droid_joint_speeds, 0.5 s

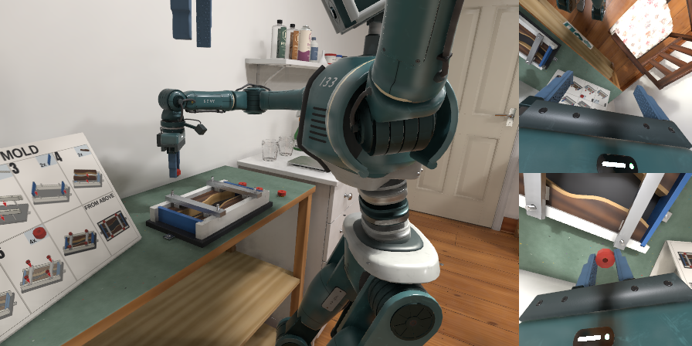R joints 82 43 -83 91 -96 92 -137, 505 -221 973, 0 0 -100, -7 100 0, 31. L joints -11 136 47 101 -38 103 -138, 332 252 1309, 0 0 -100, 0 100 0, 110. Torso joints 430. Base. Camera 223 721 1262, 3 -96 -28, -100 -4 4

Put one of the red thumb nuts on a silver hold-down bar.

[0.02, -0.13, -0.02, 0.00, 0.01, 0.00, -0.53, 1.00, 0.00, 0.00, 0.00, 0.00, 0.00, 0.00, 0.00, 0.00, 0.000, 0.000, 0.000, 0.000]
